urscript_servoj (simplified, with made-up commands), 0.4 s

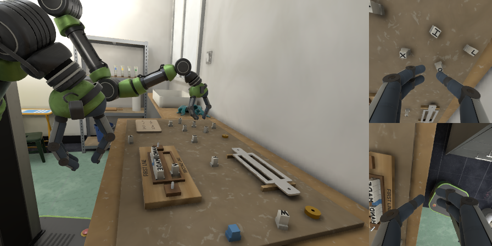R joints 21 -7 136 32 -100 142, 408 -287 900, 1 0 -100, -86 -52 -1, 21, tips 0 -20 145, 12 18 147, -12 19 147. L joints 1 23 94 -4 -72 -157, 682 211 888, 12 -18 -98, 94 34 6, 21, tips 0 20 146, 12 -19 147, -12 -19 146. Torso joints 569. Base. Camera 595 -625 1080, 2 96 -27, 100 0 7
right: servoj([0.3750, -0.1140, 2.3781, 0.5524, -1.7495, 2.4697])
right: rq_move(212)
right: set_thumb([0.000, -0.020, 0.145])
right: set_index([0.012, 0.018, 0.147])
right: set_middle([-0.012, 0.019, 0.147])
left: servoj([0.0111, 0.4094, 1.6323, -0.0779, -1.2638, -2.7386])
left: rq_move(212)
left: set_thumb([0.000, 0.020, 0.146])
left: set_index([0.012, -0.019, 0.147])
left: set_middle([-0.012, -0.019, 0.146])
set_torso([0.569])
set_base([0.000, 0.000, 0.0000])

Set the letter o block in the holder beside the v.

right: servoj([0.3837, -0.1216, 2.3821, 0.5518, -1.7524, 2.4667])
left: servoj([0.0147, 0.4613, 1.4904, -0.0732, -1.1467, -2.7036])
left: set_thumb([0.000, 0.020, 0.147])
left: set_index([0.012, -0.018, 0.147])
set_base([0.000, 0.000, 0.0003])
